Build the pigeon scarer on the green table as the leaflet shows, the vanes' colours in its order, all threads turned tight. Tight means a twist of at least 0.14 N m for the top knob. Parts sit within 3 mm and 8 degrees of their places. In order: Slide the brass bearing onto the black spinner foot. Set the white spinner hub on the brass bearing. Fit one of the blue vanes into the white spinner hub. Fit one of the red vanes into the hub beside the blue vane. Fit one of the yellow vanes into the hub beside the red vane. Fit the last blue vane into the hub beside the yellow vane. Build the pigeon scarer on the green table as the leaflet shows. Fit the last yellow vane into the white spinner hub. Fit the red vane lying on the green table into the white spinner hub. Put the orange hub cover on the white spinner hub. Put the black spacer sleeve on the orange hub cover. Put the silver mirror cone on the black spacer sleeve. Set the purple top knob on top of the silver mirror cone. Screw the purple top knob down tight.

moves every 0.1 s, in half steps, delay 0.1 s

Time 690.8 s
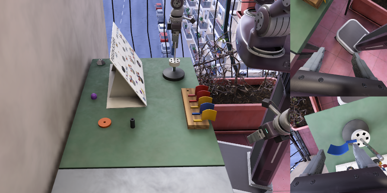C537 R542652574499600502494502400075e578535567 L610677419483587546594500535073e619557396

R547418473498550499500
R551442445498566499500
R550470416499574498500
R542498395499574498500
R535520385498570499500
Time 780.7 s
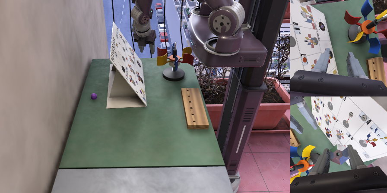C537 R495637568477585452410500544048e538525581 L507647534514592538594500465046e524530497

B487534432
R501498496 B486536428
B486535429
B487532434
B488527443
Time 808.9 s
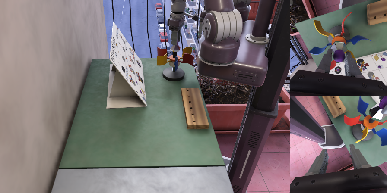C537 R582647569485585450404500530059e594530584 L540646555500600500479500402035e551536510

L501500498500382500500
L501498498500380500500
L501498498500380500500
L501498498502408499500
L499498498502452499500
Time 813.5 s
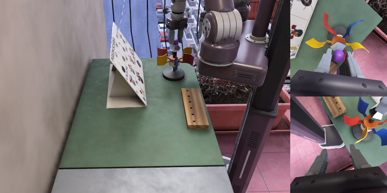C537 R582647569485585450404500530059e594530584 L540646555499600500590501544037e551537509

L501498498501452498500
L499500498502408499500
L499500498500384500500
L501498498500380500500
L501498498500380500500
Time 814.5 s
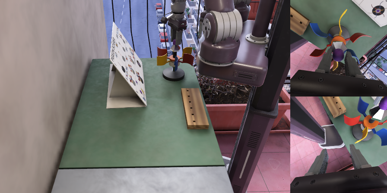C537 R582647569485585450404500530059e594530584 L540646555500600500435500576035e551537509

L501498496500380500500
L501500496499382498500
L501500498501382498500
L499498498502380499500
L499498498500380500500
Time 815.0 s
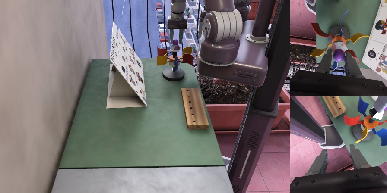C537 R582647569485585450404500530059e594530584 L540646555500600500402500479035e551537509

L501498498499380498500
L501498498499380498500
L501498498500380500500
L499498498500380500500
L501498498500382500500
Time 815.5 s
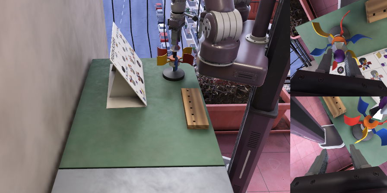C537 R582647569485585450404500530059e594530584 L540646555500600500472500404035e551537509

L501498498502382499500
L501500496502388499500
L499500496500428500500
L499498498500472500500
hold
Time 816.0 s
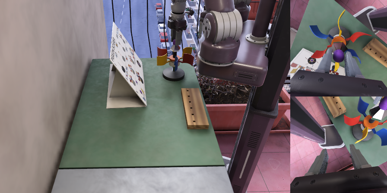C537 R582647569485585450404500530059e594530584 L540646555500600500545500411035e551537509

L501498498
L501500498500500500500
hold
L501498498500500500489
hold
L499498498
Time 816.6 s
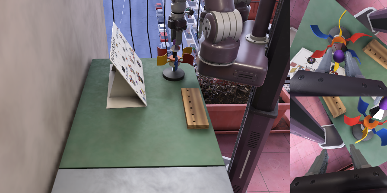C537 R582647569485585450404500530059e594530584 L541646554500600500545500411027e552537509

L499498498500500500494
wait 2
L499498498502526499500
L499498498502572499500
L499498498500606500500
L500498500501618502500
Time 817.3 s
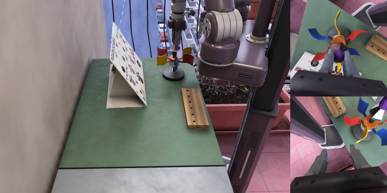C537 R582647569485585450404500530059e594530584 L541646554500600500514500401027e551537509

L500498500501620502500
L498498501501620502500
L499498502500620500500
L501498502501620502500
L501498502502620501500
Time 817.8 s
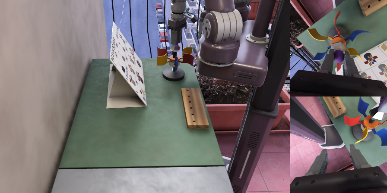C537 R582647569485585450404500530059e594530584 L540646554500600499420500440027e551537509

L501498502502620499500
L501498502502620499500
L503498503502620501500
L502498501502620501500
L502498501502620501500
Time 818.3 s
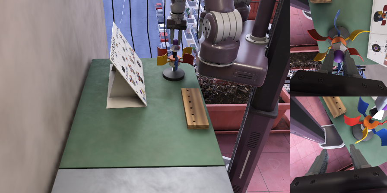C537 R582647569485585450404500530059e594530584 L540646554500600500409500541027e551537509

L502498501502620499500
L502498501502620501500
L504498501502620501500
L504498501502620501500
L504498501502620499500
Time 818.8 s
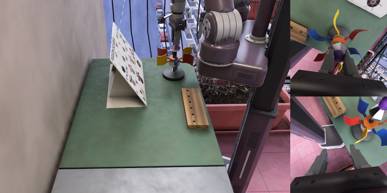C537 R582647569485585450404500530059e594530584 L540647554500600499493501600027e551537509

L504498499502620499500
L506498498502620499500
L506498498502620499500
L506498498500594500500
L505498497500548500500
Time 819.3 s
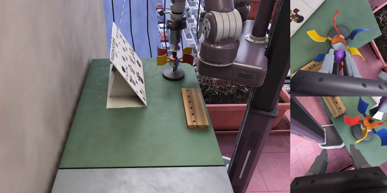C537 R582647569485585450404500530059e594530584 L540647555500600499583500555027e551537509

L503498497502514499500
hold
hold
L503498497500500500510
L503498497500500500508
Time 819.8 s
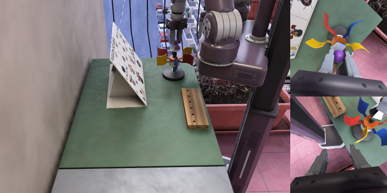C537 R582647569485585450404500530059e594530584 L540647555500600500589500545027e551537509

hold
hold
L501498498500474500500
L501498498500430500500
L501498498502394499500
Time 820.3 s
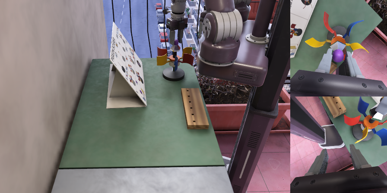C537 R582647569485585450404500530059e594530584 L540647555500600500583500556035e552537509

L501498498501382498500
L499498498499380498500
L499498498500380500500
L499498498500380500500
L501498498500382500500
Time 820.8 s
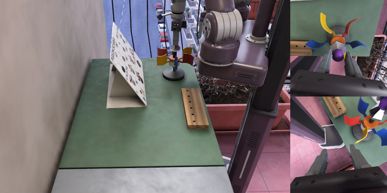C537 R582647569485585450404500530059e594530584 L540647555500600500493500600035e551537509

L501498498499382498500
L501500496499380498500
L499500496500380500500
L499498498500380500500
L501498498500380500500
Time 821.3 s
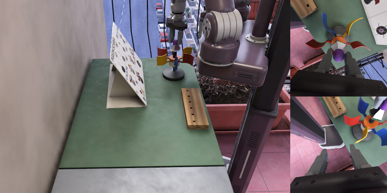C537 R582647569485585450404500530059e594530584 L540647555500600500409500542035e551537509

L501498498499380498500
L501498498501382498500
L501498498502382499500
L501498498500380500500
L499498498500380500500
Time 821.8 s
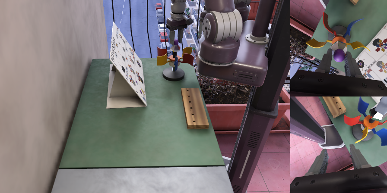C537 R582647569485585450404500530059e594530584 L540647555500600500420500440035e552537509

L499498498499380498500
L501498498499382498500
L501498498500380500500
L501500496500380500500
L501500496502406499500
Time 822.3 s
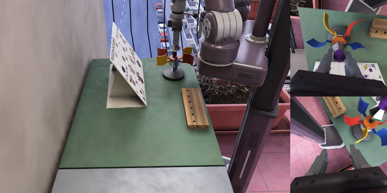C537 R582647569485585450404500530059e594530584 L540646555500600499514500401035e551537509

L499498498502452499500
hold
hold
hold
L501498498500500500487
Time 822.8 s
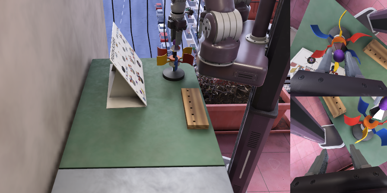C537 R582647569485585450404500530059e594530584 L540646555500600500545500411035e551537509

hold
hold
hold
L499498498500526500493
L499498498500570500500
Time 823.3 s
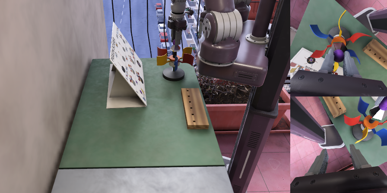C537 R582647569485585450404500530059e594530584 L540647554500600500539500408027e551537509

L499500498501604502504
L500500500501616502500
L500500500501618502500
L500500500500618500500
L500500500500618500500
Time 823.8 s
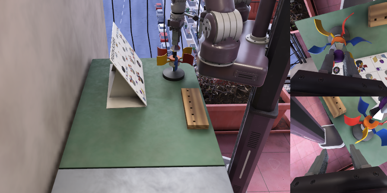C537 R582647569485585450404500530059e594530584 L540647554500600500445500417027e551537509

L500500500501618502500
L501500502501618502500
L501500502501618502500
L502500501502618501500
L502500501502618501500
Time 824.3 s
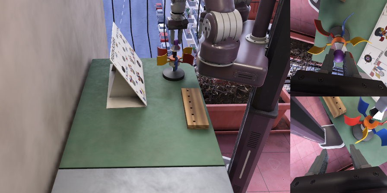C537 R582647569485585450404500530059e594530584 L540647554500600500400500507027e551538509

L502500501500618500500
L502500501500618500500
L502500501502618501500
L504500501502618501500
L504500501502618499500
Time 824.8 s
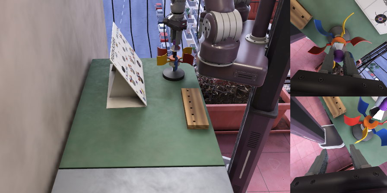C537 R582647569485585450404500530059e594530584 L540647554500600499456501590027e551538509

L504500501502618499500
L504500499502618499500
L504500499502618499500
L504500499502618501500
L504502499502618501500
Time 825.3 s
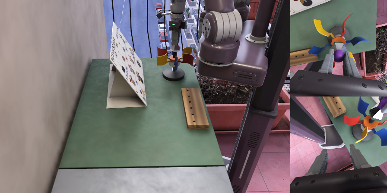C537 R582647569485585450404500530059e594530584 L540647554500600499556501583027e551538509

L504502499502594499500
L504500499500550500500
L504500499500516500492
hold
hold
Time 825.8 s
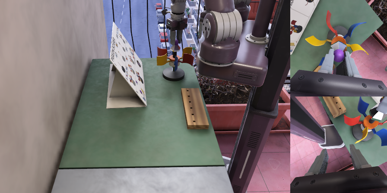C537 R582647569485585450404500530059e594530584 L540647554500600500585501552027e551538509

hold
hold
L502500499500502500533
hold
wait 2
L501486496
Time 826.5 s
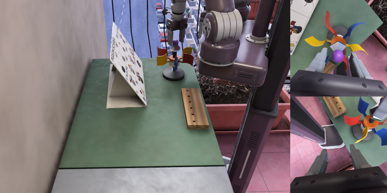C537 R582647569485585449404500530059e594530584 L540647555500600499586501551060e551538509

L501466496
L502448491
L503438479
L501438458
L502446431
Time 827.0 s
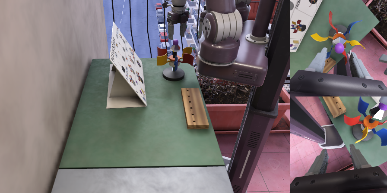C537 R582647569485585449404500530059e594530584 L541635551500600500586500551060e553529502

L501456413
L503460410
L503466420
L503476441
L500486463
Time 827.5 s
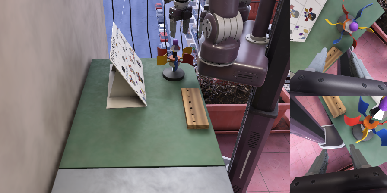C537 R582647569485585450404500530059e594530584 L541625532500600500586500551060e555517486

hold
L500498494
hold
hold
hold
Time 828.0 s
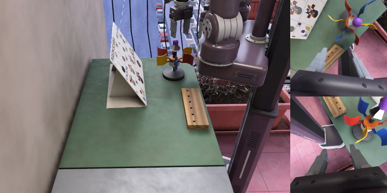C537 R582647569485585450404500530059e594530584 L541625530500600500586500551060e555516485

hold
L499500496
hold
hold
L499498498
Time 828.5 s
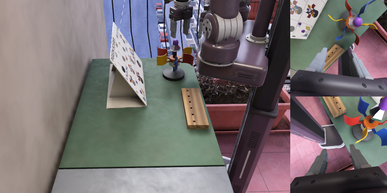C537 R582647569485585450404500530059e594530584 L541625529500600499586501551060e555516485

hold
hold
hold
hold
hold
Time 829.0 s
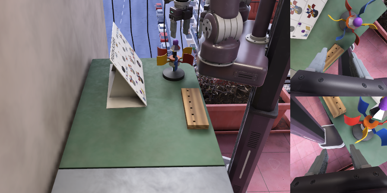C537 R582647569485585450404500530059e594530584 L541625529500600499586501551060e555516485

done
